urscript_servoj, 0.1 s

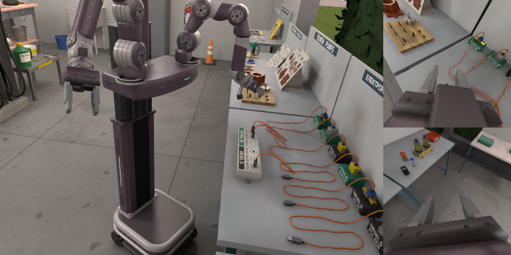R joints 77 -1 21 129 110 32 17, 252 -540 1250, 61 -47 -64, -38 -88 28, 62. L joints 24 22 60 99 47 -56 2, 349 463 1048, 26 78 -57, 95 -31 1, 44. Torso joints 888. Base. Camera 918 -938 1605, -51 71 -48, 79 61 6
servoj([1.3517, -0.0203, 0.3663, 2.2581, 1.9236, 0.5583, 0.2959]) # right
rq_move(87) # right
servoj([0.4161, 0.3813, 1.0451, 1.7288, 0.8238, -0.9718, 0.0301]) # left
rq_move(137) # left
set_torso([0.888])
set_base([0.000, 0.000, 0.0000])

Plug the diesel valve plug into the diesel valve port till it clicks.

servoj([1.3526, -0.0198, 0.3665, 2.2578, 1.9231, 0.5598, 0.2956]) # right
servoj([0.4147, 0.3819, 1.0446, 1.7286, 0.8266, -0.9722, 0.0292]) # left
set_base([0.018, -0.038, 0.1287])
